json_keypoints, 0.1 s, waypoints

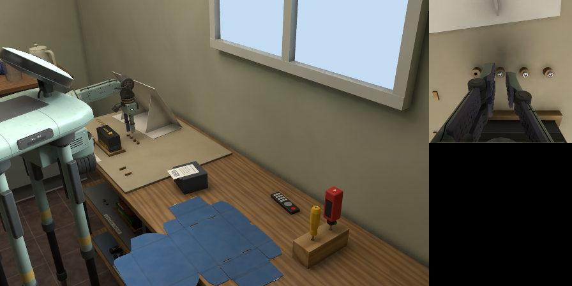R 688 225 68, 0 0 -100, -29 -96 0, 14. Base. Camera -576 -1372 980, 69 57 -45, 62 -78 -3
{"arm": {"points": [688.3, 225.0, 187.8, 692.8, 241.8, 67.9, 683.0, 209.0, 67.8]}, "base": [0.0, 0.0, 0.000]}

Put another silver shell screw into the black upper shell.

{"arm": {"points": [687.2, 225.3, 181.7, 692.3, 242.0, 61.8, 682.6, 209.1, 61.7]}, "base": [-0.8, 1.0, 0.000]}
